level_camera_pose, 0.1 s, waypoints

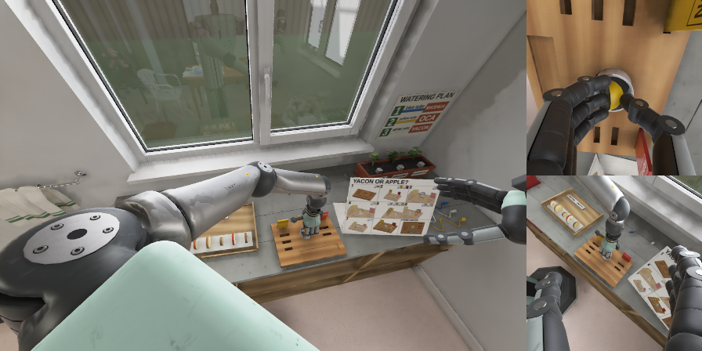R 396 341 215, -51 66 55, 59 -19 78, 126, tips 0 -75 145, 23 74 147, 0 74 147, -23 74 147. L 210 803 406, 0 100 -5, -19 4 98, 12, tips 0 16 145, 23 -13 146, 0 -14 146, -23 -13 146. Base. Head 31 46. Camera 1636, 0 72 69, 100 0 0
R599585304449566555559481578126t500500500i500500500m500500500r500500500 L553701352500600495481504598012t500500500i500500500m500500500r500500500 B500500500 E500500

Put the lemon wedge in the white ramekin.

R599585304449566555559480578126 L553701351500600496481504598010t500499500m500501499r500500499 B500501500
